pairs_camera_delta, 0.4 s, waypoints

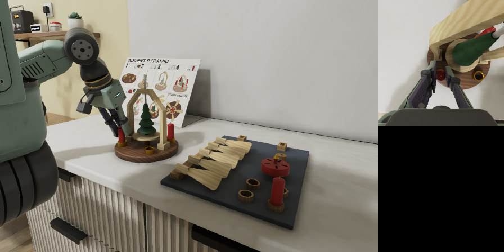R -192 8 661, 18 75 63, 89 15 -44, 18. Base. Camera 268, 2 -96 -28

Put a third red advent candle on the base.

position x=+0 y=+1 z=+0 rotation rx=-0.5 ry=+0.2 rz=+0.3 grip=+12 | base forward=+0 left=+0 turn_left=+0.0
